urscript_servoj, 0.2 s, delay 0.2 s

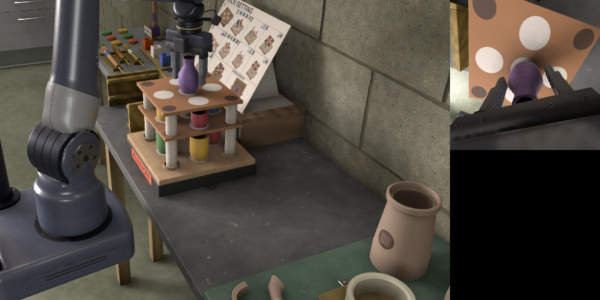R joints -24 20 83 0 77 -2, 442 171 250, 0 0 -100, 43 -90 0, 69. Torso joints 431. Base. Camera -187 -949 760, 48 72 -49, 84 -54 3
servoj([-0.4188, 0.3531, 1.4437, -0.0002, 1.3473, -0.0305])
rq_move(94)
set_torso([0.431])
set_base([0.000, 0.000, 0.0000])

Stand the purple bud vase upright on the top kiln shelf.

servoj([-0.4190, 0.3264, 1.3690, -0.0007, 1.4494, -0.0302])
rq_move(46)
set_base([0.000, 0.000, 0.0002])
